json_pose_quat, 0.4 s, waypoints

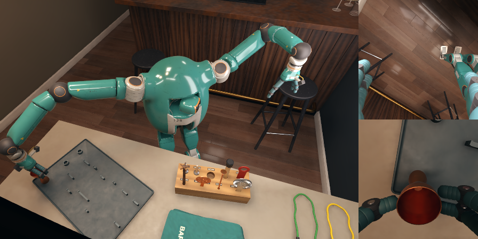R 194 -786 85, 1 1 -100, 61 79 1, 47, tips 0 -33 130, 12 31 131, -12 32 131. L 259 479 309, 0 0 -100, 0 -100 0, 126, tips 0 75 145, 12 -74 147, -12 -74 147. Base. Camera 876 -268 1048, -62 20 -76, 31 95 -1
{"right": {"position": [0.194, -0.786, 0.085], "rotation": [0.002, 0.323, 0.946, 0.006], "gripper": 0.047, "thumb": [0.000, -0.033, 0.130], "index": [0.012, 0.031, 0.131], "middle": [-0.012, 0.032, 0.131]}, "left": {"position": [0.259, 0.479, 0.309], "rotation": [0.001, -1.000, 0.000, 0.002], "gripper": 0.126, "thumb": [0.000, 0.075, 0.145], "index": [0.012, -0.074, 0.147], "middle": [-0.012, -0.074, 0.147]}, "base": [0.000, 0.000, 0.000]}

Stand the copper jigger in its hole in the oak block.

{"right": {"position": [0.194, -0.786, 0.086], "gripper": 0.039, "thumb": [0.000, -0.033, 0.131], "index": [0.012, 0.024, 0.131], "middle": [-0.012, 0.027, 0.131]}}
